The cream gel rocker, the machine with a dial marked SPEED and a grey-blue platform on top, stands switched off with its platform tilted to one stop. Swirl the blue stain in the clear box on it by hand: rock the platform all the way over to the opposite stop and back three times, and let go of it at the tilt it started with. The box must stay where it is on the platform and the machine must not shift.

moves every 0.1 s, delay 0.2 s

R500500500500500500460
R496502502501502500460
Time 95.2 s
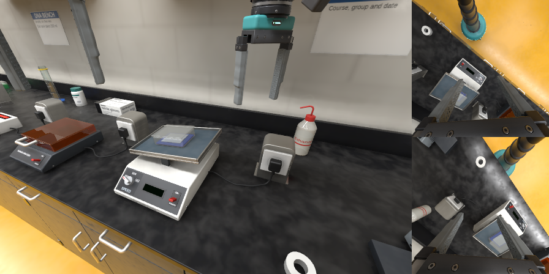C531 R527532337500600500407499464080e575490293 L449515311500600501407500464080e431475249

R490506504502506499460e494503507
R483510507503510497464e488502510
R477514511504513497500
R474516512505515497500
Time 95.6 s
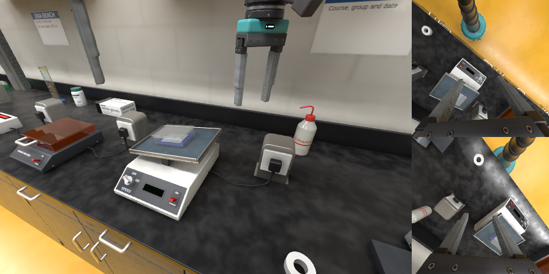C531 R524533339501600502405501470052e574490294 L449515311500600501407500464080e431475249

R474517511506515497500
R475518511506515497500
R476520511506516497500
R477521510506516497500e475504511
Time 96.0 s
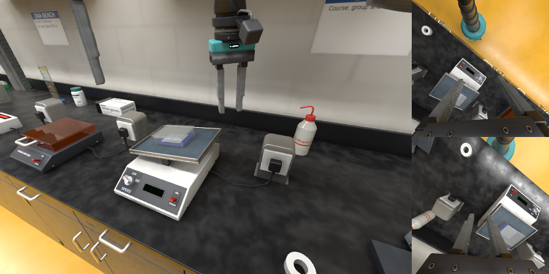C531 R513541344508599508401508492030e564489298 L449515311500600501407500464080e431475249

R478522509505515497500e475507511
R481524509505515497500e475506510
R483526508506515497500e478510511
R487525506505514498500e482513511
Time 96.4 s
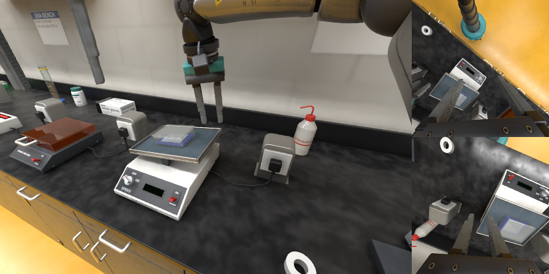C531 R505549348515598513402513514030e552490303 L449515311500600501407500464080e431475249

R491523504504512498500
R495518502504509498500
R498513501503506499500
R500508500501503500500
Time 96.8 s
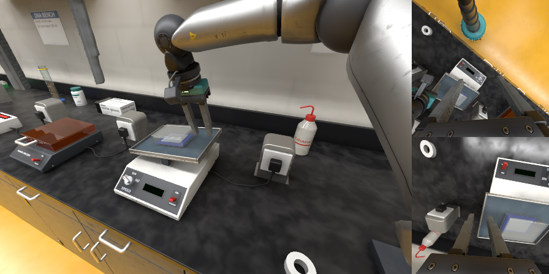C531 R499561351523596516408516537030e544494307 L449515311500600501407500464080e431475249

R501504500
R500501500500501500500
R500500500
hold
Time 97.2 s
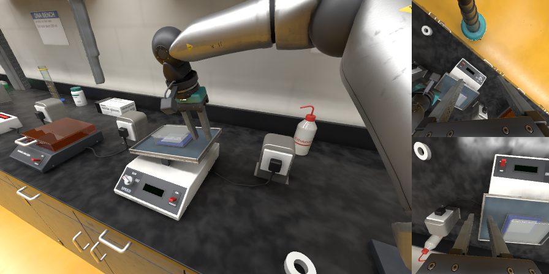C531 R498564351524596517410515541030e542495308 L449515311500600501407500464080e431475249

hold
R500510502
R500519503e501512507
R502523503e504516509
R502522502e504513507
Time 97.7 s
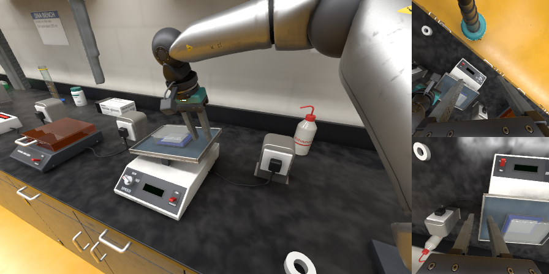C531 R498564351524595517410515542030e542496309 L449515311500600501407500464080e431475249

R501516500e502508504
R501510499
hold
R501502500
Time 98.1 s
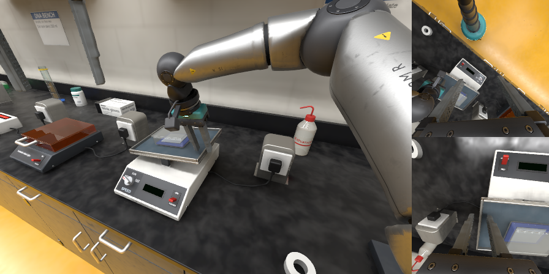C531 R499574352524595517410516541030e543502312 L449515311500600501407500464080e431475249

hold
R500500500500500500470
hold
hold
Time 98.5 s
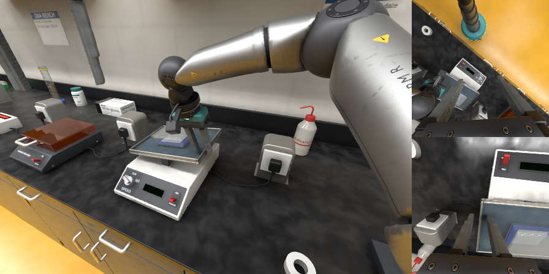C531 R499576352525595517410516541030e543502312 L449515311500600501407500464080e431475249

hold
hold
hold
hold
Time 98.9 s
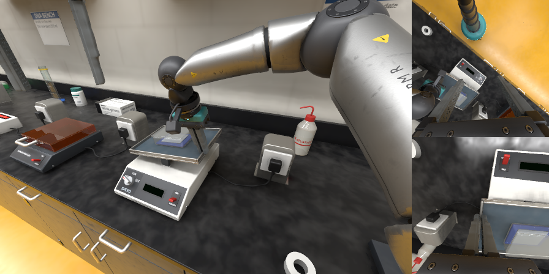C531 R499576352524595517410516541005e543502312 L449515311500600501407500464080e431475249

hold
R500502500501500502500
R501504500502500504500
R501508500503500507500
R502511500505500509500
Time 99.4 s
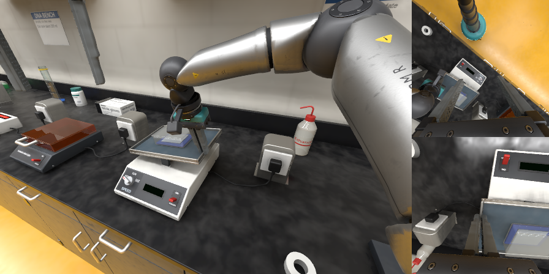C531 R500576352523596517410515541005e544503312 L449515311500600501407500464080e431475249

R502514500505500511500
R501515500505500512500e529512499
R501514501505500511500e528517500
R500513501504500510500
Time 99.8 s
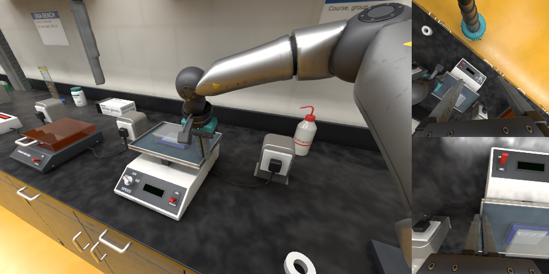C531 R500581351509597524409498542005e553504312 L449515311500600501407500464080e431475249

R499510501502500506500
R499506501501500503500
R499501501500500500500
R500498501499500498500
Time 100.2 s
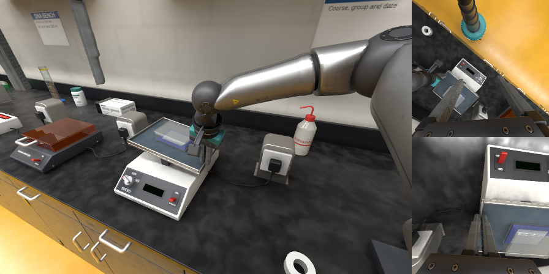C531 R500586351497595530410484541005e562510311 L449515311500600501407500464080e431475249

R500493501497500495500
R500487501496500491500
R499484501495500488500
R498483501494500487500
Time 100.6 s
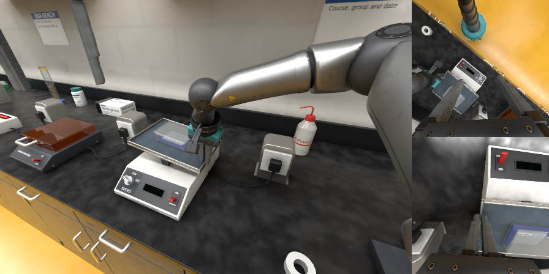C531 R500585351500596528410488541005e561509311 L449515311500600501407500464080e431475249

R498485502495500488500
R497487502496500490500
R498490501498500494500
R499494501499500497500
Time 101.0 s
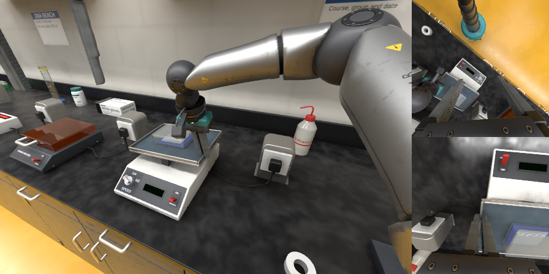C531 R500577352520596519410511541005e549505313 L449515311500600501407500464080e432475249

R500498500501500500500
R500502500502500502500
R502507500503500505500
R502512500505500509500
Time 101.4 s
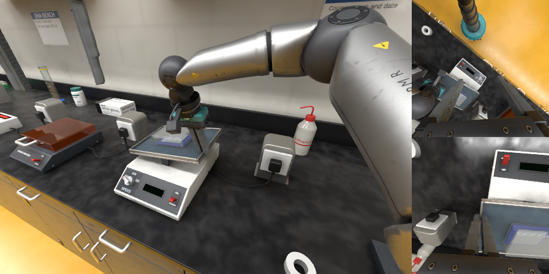C531 R499576352524596517410515541005e545505313 L449515311500600501407500464080e431475249

R502515500506500512500
R502516500506500513500
R501516501505500512500
R500514501505500510500
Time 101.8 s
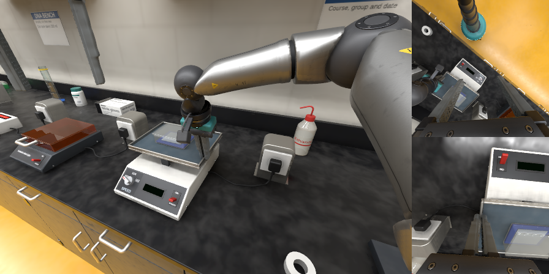C531 R500581351509597524409499542005e553506312 L449515311500600501407500464080e431475249

R500511501503500507500
R499507501
R500501501
R500498501499500498500
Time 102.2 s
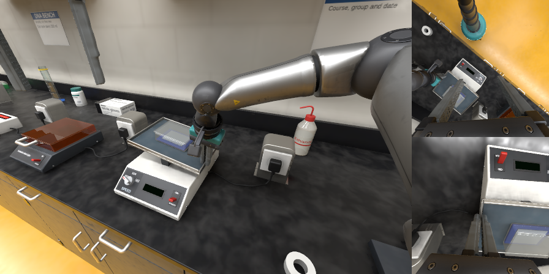C531 R500586351497595530410484541005e563510311 L449515311500600501407500464080e431475249

R500493501497500494500e487491501
R500488501495500491500
R499485502495500488500
R499483502494500487500
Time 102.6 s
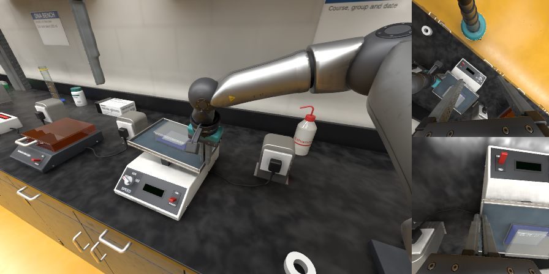C531 R500584351502596527409490541005e561509311 L449515311500600501407500464080e431475249

R498484502495500488500
R498487502496500490500
R498490502498500493500
R499493501
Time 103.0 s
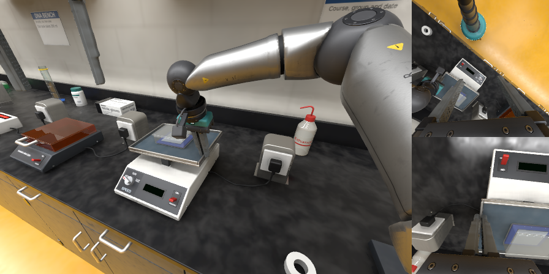C531 R500577351520596519410510541005e549505313 L449515311500600501407500464080e432475249

R500498501
R501502501501500501500
R502507500503500505500
R503513500505500509500
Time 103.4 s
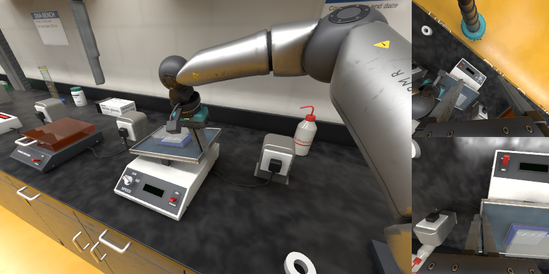C531 R499576352524596517410515541005e545504313 L449515311500600501407500464080e431475249

R503516500506500512500
R502516501506500512500
R501516501506500512500
R500514501505500511500
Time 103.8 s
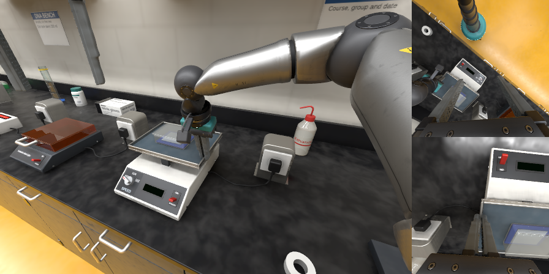C531 R500580351512597523409501542005e553506312 L449515311500600501407500464080e431475249

R500511502503500507500
R500507502
R500502502
R500498502499500498500
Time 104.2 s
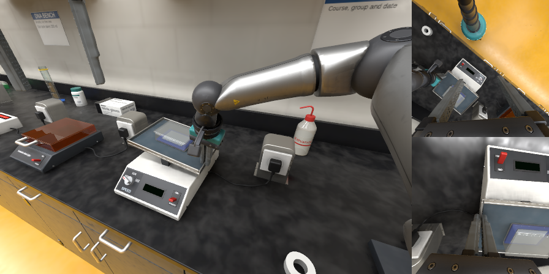C531 R500586351497595530410484541005e563510311 L449515311500600501407500464080e431475249

R500493502497500495500
R500488502496500491500e479489502
R499485502495500488500e473487502
R499484502495500487500
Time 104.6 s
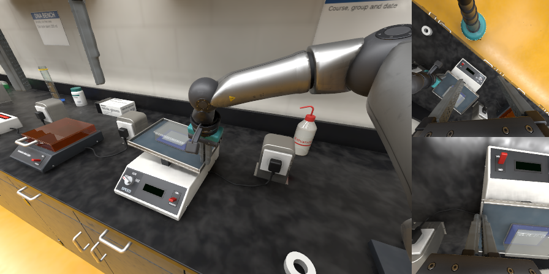C531 R500584351502596527409490541005e561509312 L449515311500600501407500464080e431475249

R498484502495500488500
R498486502496500489500
R498490502498500493500
R499494501500500497500
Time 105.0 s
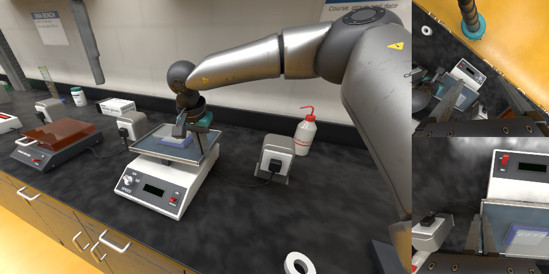C531 R500577351520596519410511541005e549505313 L449515311500600501407500464080e431475249

R500496501
R500497501
hold
hold
R500498501501500500525
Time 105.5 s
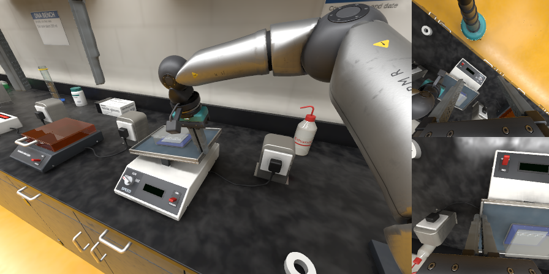C531 R499576351524596517410515541005e544504313 L449515311500600501407500464080e431475249

hold
R500499500
hold
R500502500
R500500500500500500519
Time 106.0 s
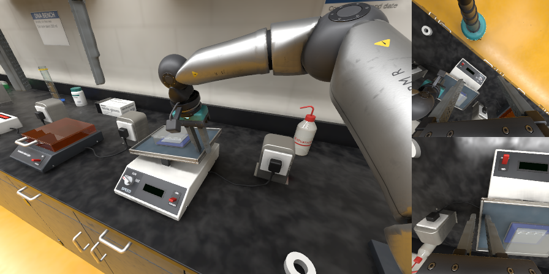C531 R499575352524596517410515541026e544504313 L449515311500600501407500464080e431475249

R499490500
R497478500500500500540
R496466498500500499532
R497457495
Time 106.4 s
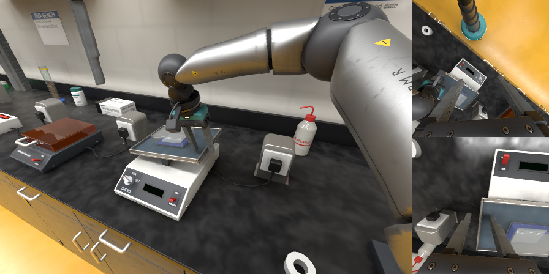C531 R499573352524596517410515541048e544503312 L449515311500600501407500464080e431475249

R501456486
R505461478e509478486
R507472477
R507483480
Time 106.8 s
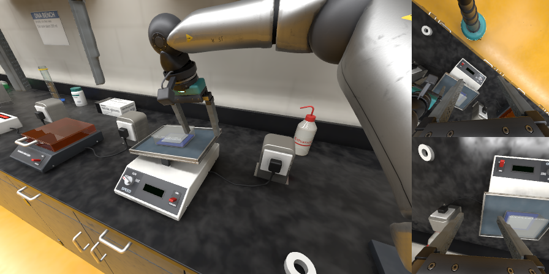C531 R498556349525595517410516541080e544497309 L449516311500600501407500464080e431475249

R504492489
hold
hold
hold
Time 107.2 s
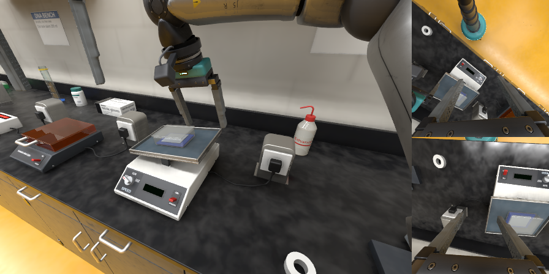C531 R501548341524595518410515541080e548491305 L449515311500600501407500464080e431475249

hold
hold
hold
R500500500
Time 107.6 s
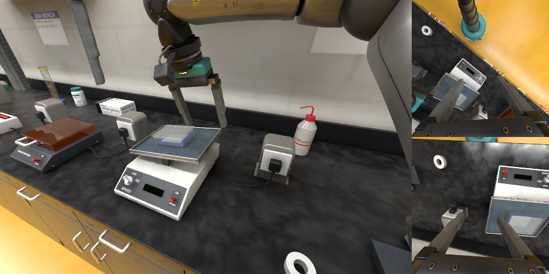C531 R501548341525595517410516541080e548491305 L449515311500600501407500464080e431475249

hold
hold
hold
hold
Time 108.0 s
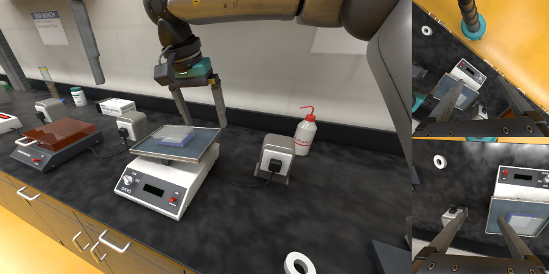C531 R501548341525595517410516541080e548491305 L449515311500600501407500464080e431475249

hold
hold
hold
hold
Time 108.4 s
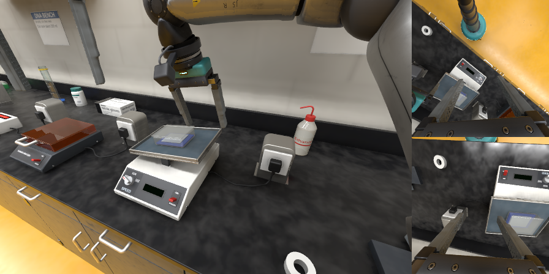C531 R501548341525595517410516541080e548491305 L449515311500600501407500464080e431475249

done
